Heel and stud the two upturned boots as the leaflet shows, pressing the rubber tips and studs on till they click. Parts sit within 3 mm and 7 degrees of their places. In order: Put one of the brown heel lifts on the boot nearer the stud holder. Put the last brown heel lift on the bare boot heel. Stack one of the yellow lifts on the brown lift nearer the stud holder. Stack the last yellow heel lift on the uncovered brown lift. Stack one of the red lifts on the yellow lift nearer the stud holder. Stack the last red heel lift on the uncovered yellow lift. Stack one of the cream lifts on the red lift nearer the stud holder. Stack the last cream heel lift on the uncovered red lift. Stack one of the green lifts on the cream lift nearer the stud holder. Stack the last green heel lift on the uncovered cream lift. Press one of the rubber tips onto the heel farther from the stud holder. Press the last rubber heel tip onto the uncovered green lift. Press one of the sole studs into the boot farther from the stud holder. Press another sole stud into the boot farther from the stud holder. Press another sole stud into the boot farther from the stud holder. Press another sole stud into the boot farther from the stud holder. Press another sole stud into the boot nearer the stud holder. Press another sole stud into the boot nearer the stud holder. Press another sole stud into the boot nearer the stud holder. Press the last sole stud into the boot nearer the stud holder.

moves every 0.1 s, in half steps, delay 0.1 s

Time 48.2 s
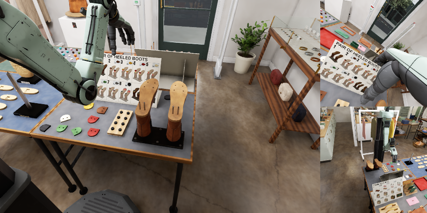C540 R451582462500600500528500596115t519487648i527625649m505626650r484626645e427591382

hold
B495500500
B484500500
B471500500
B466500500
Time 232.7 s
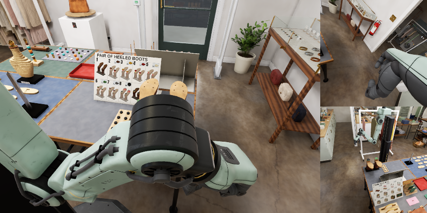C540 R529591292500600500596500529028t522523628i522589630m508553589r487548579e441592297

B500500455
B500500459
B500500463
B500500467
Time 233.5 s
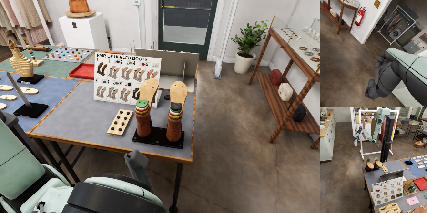C540 R522591263500600500600500506028t522523628i522589630m508553589r487548579e438592288

R500500502 B500500489
B500500493
hold
B505500500
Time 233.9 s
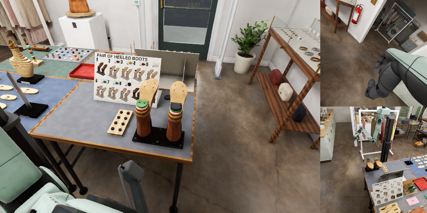C540 R520591259500600500600500502028t522523628i522589630m508553589r487548579e437592287

B513500501
B521500501
B529500500
B536500500
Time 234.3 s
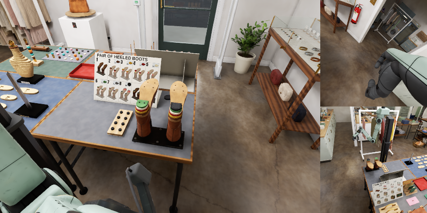C540 R525591257500600500600500502028t522523628i522589630m508553589r487548579e442592285

B543500500
B548500501
B553500501
B557500500
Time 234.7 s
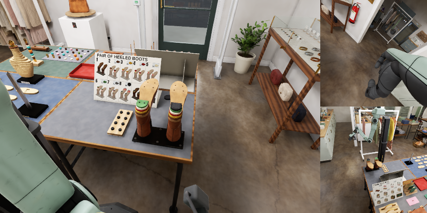C540 R542591250500600500600500502028t522523628i522589630m508553589r487548579e459592278

B560500500
B561500500
B561500501
B561500501
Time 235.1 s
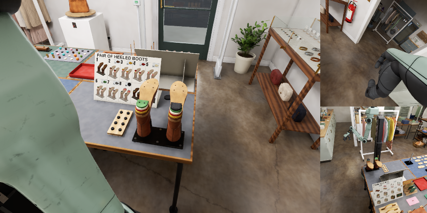C540 R567591241500600500600500502028t522523628i522589630m508553589r487548579e483592269

B559500500
B555500500
B551500500
B546500500
